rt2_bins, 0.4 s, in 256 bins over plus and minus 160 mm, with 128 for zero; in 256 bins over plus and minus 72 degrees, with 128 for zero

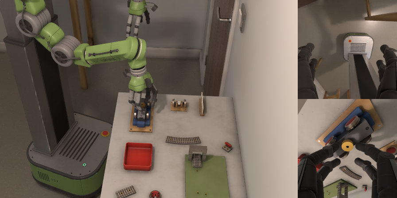R 544 -217 79, 19 -7 -98, 35 94 0, 31, tips 19 -23 147, 18 24 147, -18 23 147, -18 -23 146. L 350 169 160, 0 0 -100, 0 -100 0, 126, tips 18 74 147, 18 -74 147, -18 -74 147, -18 74 147. Base. Camera 982 -1266 1148, -28 69 -67, 93 38 1

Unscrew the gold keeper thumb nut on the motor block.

0 120 121 128 128 128 44 192 128 128 128 128 128 128 128 128 128 128 128 128 128 128 128 128 128 128 0 128 128 128 128 128 128 128 128 128 128 128 128 128 128 128
